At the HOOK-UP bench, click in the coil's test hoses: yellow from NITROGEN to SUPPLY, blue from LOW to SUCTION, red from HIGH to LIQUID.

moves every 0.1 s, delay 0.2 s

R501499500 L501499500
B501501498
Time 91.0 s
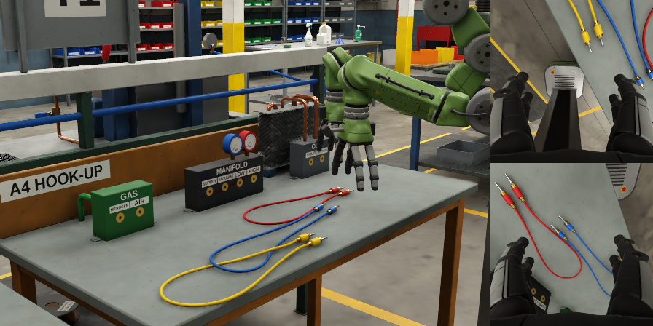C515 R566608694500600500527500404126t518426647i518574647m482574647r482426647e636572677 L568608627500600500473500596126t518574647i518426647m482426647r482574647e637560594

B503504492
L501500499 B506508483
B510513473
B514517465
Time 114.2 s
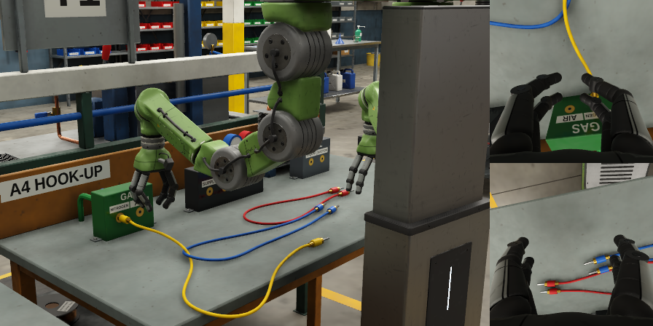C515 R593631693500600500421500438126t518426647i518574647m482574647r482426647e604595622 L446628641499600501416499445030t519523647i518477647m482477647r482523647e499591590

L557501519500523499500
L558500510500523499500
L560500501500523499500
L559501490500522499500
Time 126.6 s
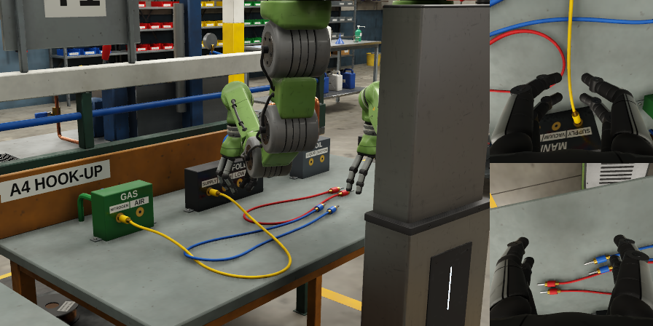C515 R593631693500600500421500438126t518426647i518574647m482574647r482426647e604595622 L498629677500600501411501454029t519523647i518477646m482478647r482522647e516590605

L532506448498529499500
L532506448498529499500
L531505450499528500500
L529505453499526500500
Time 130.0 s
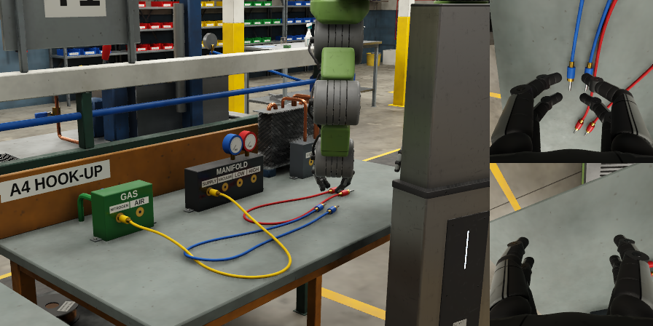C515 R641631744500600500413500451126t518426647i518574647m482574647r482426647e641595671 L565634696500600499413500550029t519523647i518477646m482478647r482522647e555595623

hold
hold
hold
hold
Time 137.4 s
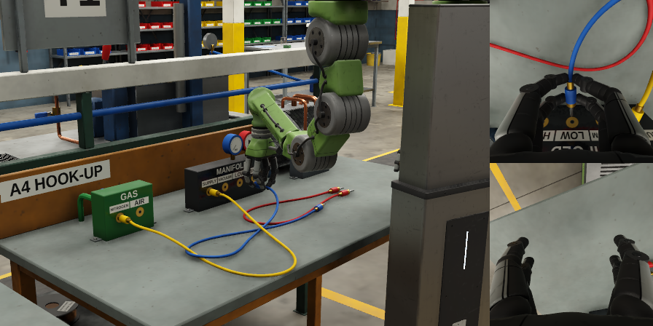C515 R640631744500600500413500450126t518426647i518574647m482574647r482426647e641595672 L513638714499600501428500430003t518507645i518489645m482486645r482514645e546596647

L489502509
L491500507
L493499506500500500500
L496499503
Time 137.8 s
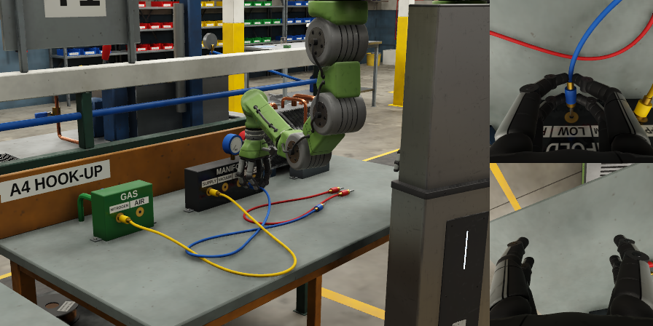C515 R640631744500600500413500451126t518426647i518574647m482574647r482426647e641595672 L509640718500600501428500430003t518507645i518489645m482486645r482514645e543596651

hold
hold
L497499502
L494499505
L491499507
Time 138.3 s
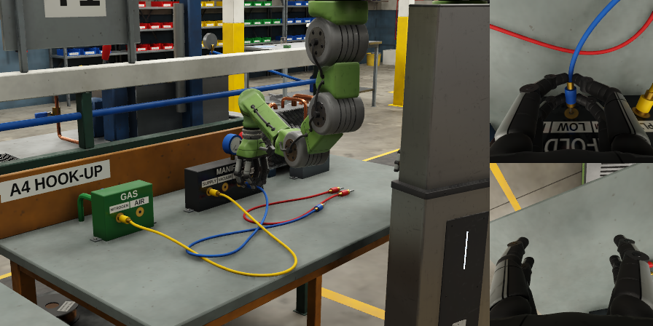C515 R640631744500600500413500451126t518426647i518574647m482574647r482426647e641595672 L507640720500600500428500430003t518507645i518489645m482486645r482514645e541595653

L490499508
L491498508
L489498509
L490499508
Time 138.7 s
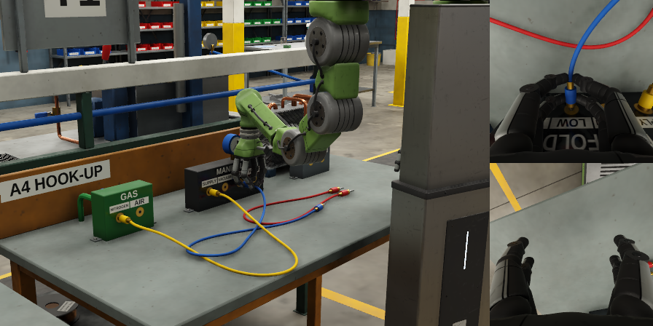C515 R640631744500600500413500451126t518426647i518574647m482574647r482426647e641595672 L505640722500600500428500430003t518507645i518489645m482486645r482513645e539595656

L492499507
L494498505
hold
hold
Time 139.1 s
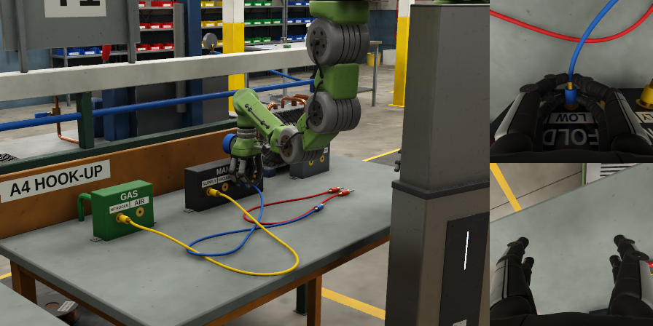C515 R641631743500600500413500450126t518426647i518574647m482574647r482426647e641595672 L503640724500600500428500430003t518507645i518489645m482486645r482513645e538594658

hold
L496499502
L499499500
L500499499
L502499498
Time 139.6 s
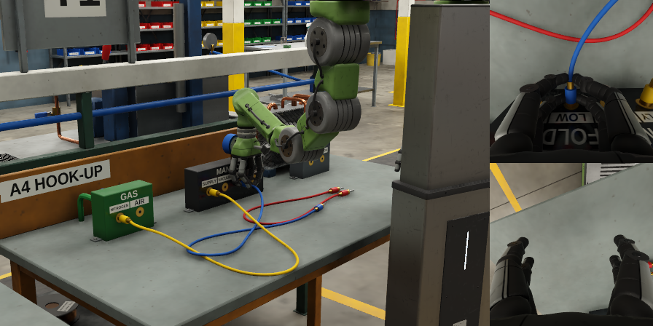C515 R641631743500600500413500451126t518426647i518574647m482574647r482426647e641595672 L503640724500600500428500430003t518507645i518489645m482486645r482513645e538594658

hold
hold
hold
hold
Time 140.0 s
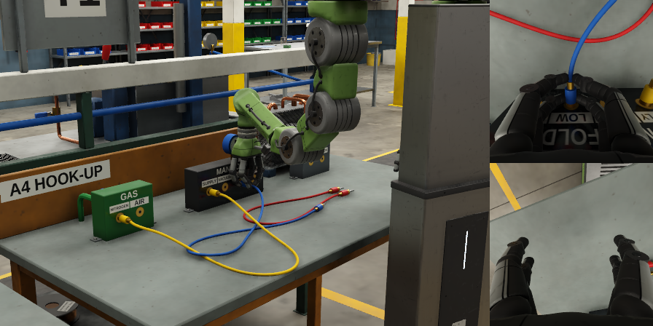C515 R640631744500600500413500451126t518426647i518574647m482574647r482426647e641595672 L503640724500600500428500430003t518507645i518489645m482486645r482513645e539594657

L501499499t500465474i500548459m500549461r500453462
L500499499t500475483i500538473m500539474r500462475
L500499500t500496496i500513493m500515493r500486494
Lt500513501i500491501m500494501r500506501
L499499500t500515502i500487501m500491501r500509501
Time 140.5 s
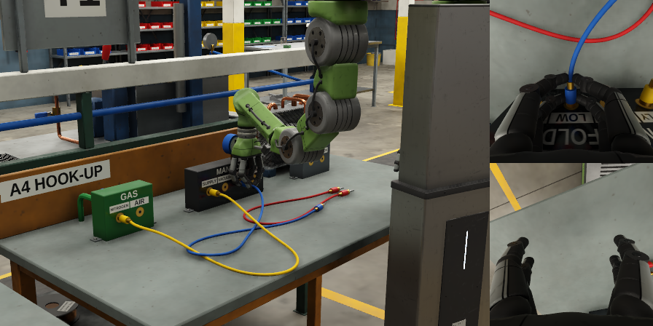C515 R640631744500600500413500450126t518426647i518574647m482574647r482426647e641595671 L503640724500600500428500430003t518508645i518489645m482486645r482514645e539594657

Lt500515502i500485502m500490501r500509501
Lt500506501i500492501m500494501
Li500498500m500498500r500502500
R499499499t500503500i500498500m500498500r500502500 L501497498t500498500i500501500m500501500r500499500
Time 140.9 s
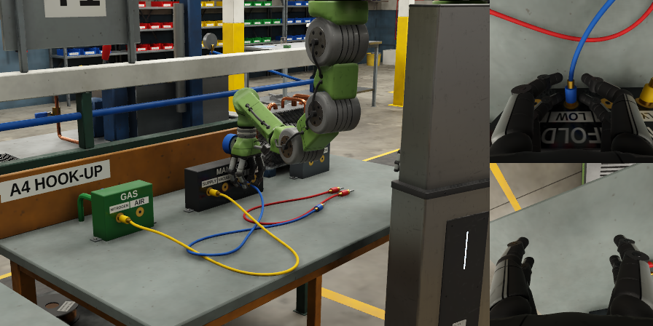C515 R640631744500600500413500451126t518426647i518574647m482574647r482426647e641595671 L503640724500600500428500430031t518524647i518477647m482477647r482522646e538594657

R489499502500503500500t500508500i500492500m500492500r500508500 L505489495m500501500r500499500
R476498505500506500500t500512500i500488500m500488500r500512500e501496506 L508478492e502499498
R460498508500510500500t500510500i500489500m500489500r500511500 L510464487
R447497511500513500500t500508500i500489500m500489500r500511500 L509455480
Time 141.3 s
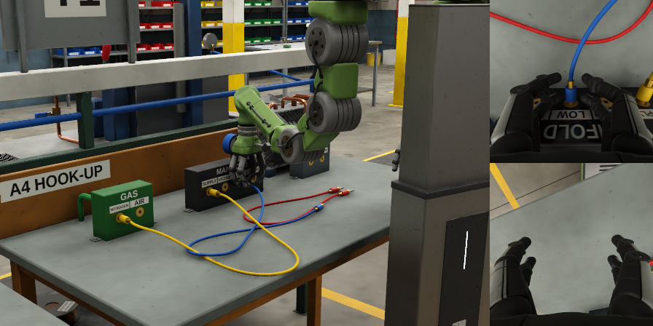C515 R638631744500600500412500452125t518430647i518570647m482570647r482430647e641595672 L503638723500600501428500430030t518523647i518477647m482477647r482523646e539594657

R441497514501515501500t500506500i500489500m500489500r500511500 L494459472
R441496516501515501500t500505500i500489500m500489500r500511500 L475470465
R441496521500515501500t500506500i500489500m500489500r500511500 L460483463
R442497526500515501500t500507500i500489500m500489500r500511500 L453493463
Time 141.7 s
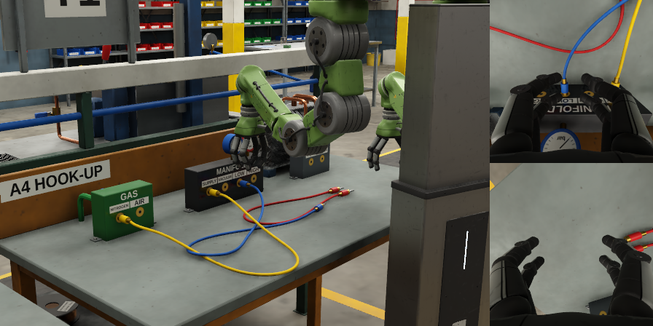C515 R615630750501600500405501470095t518443647i518554647m482554647r482446647e639595680 L504620714499600501428500430029t518522646i518477647m482477647r482523646e540588652

R445499529500516501500t500508500i500489500m500489500r500511500 L450498463
R449500526501516501500t500508500i500489500m500489500r500511500 L452498463
R451501503501515501500t500509500i500488500m500488500r500512500 L456497459
R453503476501515501500t500509500i500488500m500488500r500512500 L461497453
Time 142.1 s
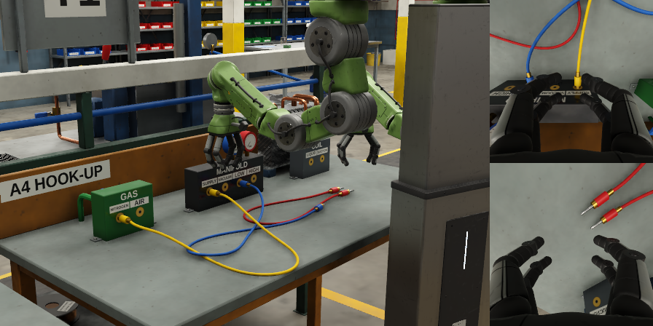C515 R594630759501600499401501489076t518451647i518542647m482542647r482458647e629594697 L487617700500600501428501430029t518522646i518477647m482477647r482523646e536583647

R461504455501515501500t500509500i500487500m500487500r500513500 L468497448
R469504446501515501500t500511499i500494499m500494499r500506499 L474497445
R477505442500515501500t500512499i500494499m500494499r500506499 L477497444
R481506442500515501500t500512500 L479498444
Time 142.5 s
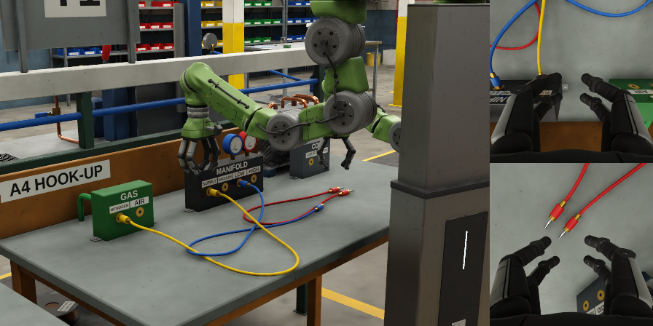C515 R573632750501600500401501514047t518463647i518526647m482526647r482474647e621596698 L468616679500600501428501430029t518522646i518477647m482477647r482523646e531581642

R482507442499515501500t500508498i500484496m500484496r500516496 L480498446
R482507442499515501500t500501500i500499500m500499500r500501500 L481498450
R483506442499515501500t500503500i500498500m500498500r500502500 L485498461
R484505445499514501500t500501501i500506502m500507502r500493502 L490498473
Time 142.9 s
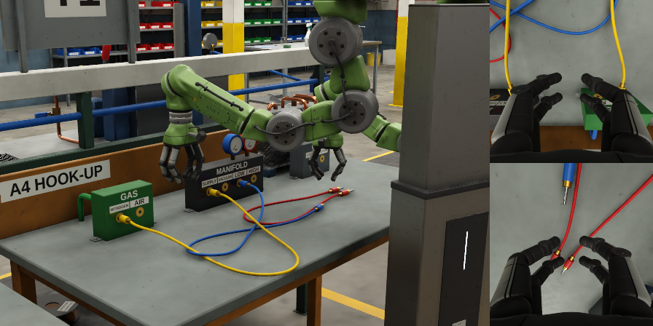C515 R564634725500600501406500535024t518477646i518517645m482517645r482483645e624599687 L459616656500600501428501430029t518522646i518477647m482477647r482523646e529579635

R488504457499511500500i500504501m500504501r500496501 L496498486
R492503471499508500500
R497502486
hold
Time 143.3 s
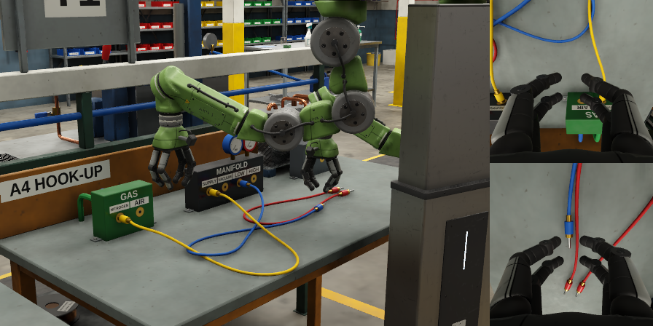C515 R558636705501600501414500552028t518477646i518521646m482522646r482478646e625602681 L455615646500600501428500430029t518522646i518477647m482477647r482523646e526578632

hold
R501499500
hold
hold
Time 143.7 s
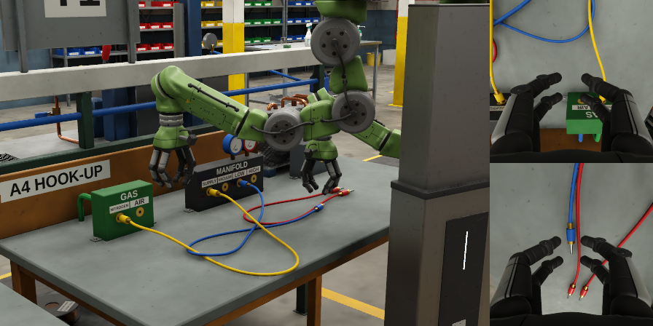C515 R557637703500600500415500553029t518477646i518522646m482522646r482478646e625602681 L455615646500600500428500430029t518522646i518477647m482477647r482523646e527578632

R502499499
Re507485497 L502498500e506478499
Re507485498
hold
hold
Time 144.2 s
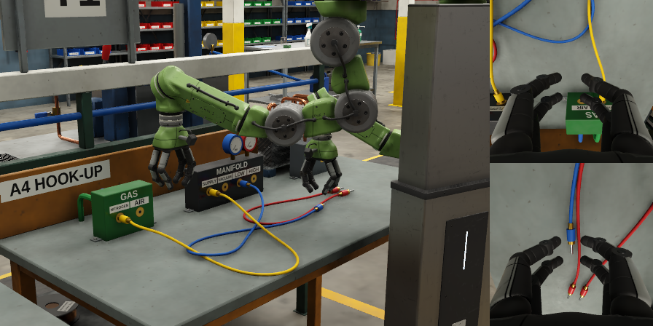C515 R557637703500600500415500553029t518477646i518522646m482522646r482478646e625602680 L455615646500600500428500430029t518522646i518477647m482477647r482523646e527575632

hold
R509504507
R519509515500499501500e515503498
R529514524e523501496 L502499500
